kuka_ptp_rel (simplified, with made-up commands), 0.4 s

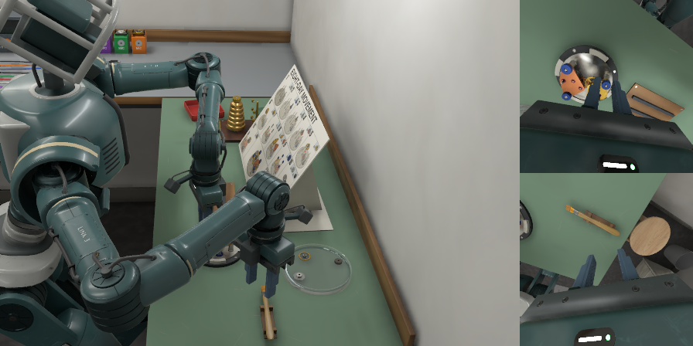R joints 96 75 -85 110 -85 100 1, 400 -369 141, 0 0 -100, 56 -83 0, 40. L joints 94 5 -97 104 92 -82 110, 330 -62 55, -1 0 -100, -18 98 0, 21. Torso joints 331. Base. Camera 201 -1179 935, 18 82 -55, 98 -19 5

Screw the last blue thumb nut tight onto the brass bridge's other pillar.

L: PTP_REL {A1 0.34, A2 -0.02, A3 -0.31, A4 0.03, A5 0.27, A6 0.41, A7 8.12}
L: GRIP(0.8)
